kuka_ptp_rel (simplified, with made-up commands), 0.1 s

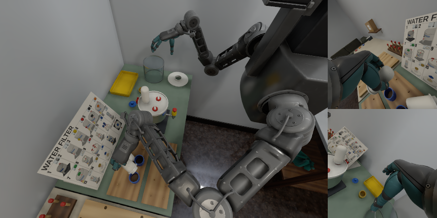R joints 20 17 5 131 33 -98 -3, 509 -244 1114, 24 9 -97, 91 33 25, 96, tips 15 -12 123, 21 106 124, 4 106 125, -13 107 122. L joints 56 52 -65 103 27 -107 111, 567 368 977, 11 10 -99, -32 -94 -13, 38, tips 15 -20 124, 24 -73 125, 6 -74 125, -10 -43 56. Torso joints 393. Base. Camera 374 519 1638, 8 -56 -82, -98 -19 3

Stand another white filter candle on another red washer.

L: PTP_REL {A1 -0.16, A2 0.89, A3 1.27, A4 4.19, A5 0.01, A6 0.41, A7 1.09}
L: GRIP(23.6)
